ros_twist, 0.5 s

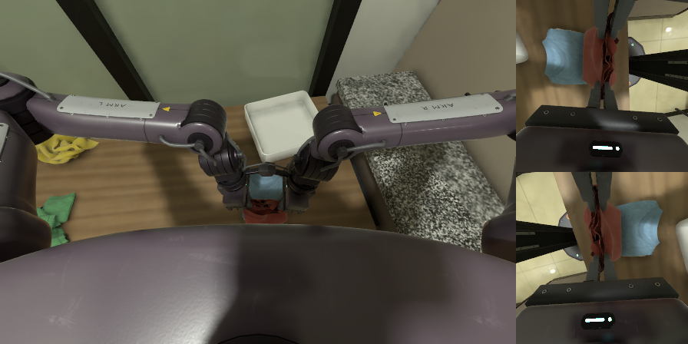R 289 -66 164, -10 23 -97, 99 -5 -11, 7. L 294 29 164, -12 -22 -97, -99 5 11, 5. Base. Head 0 64. Camera 117 0 722, 43 0 -90, 0 -100 0

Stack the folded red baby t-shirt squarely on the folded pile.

right_twist: {linear: {x: 0.030, y: -0.003, z: -0.013}, angular: {x: 0.01, y: 0.05, z: 0.00}}
right_gripper: {position: 0.007}
left_twist: {linear: {x: 0.028, y: -0.003, z: -0.014}, angular: {x: 0.00, y: 0.04, z: 0.00}}
left_gripper: {position: 0.007}
cmd_vel: {linear: {x: 0.000, y: 0.000}, angular: {z: 0.000}}
head: {pan: 0.00, tilt: 0.00}
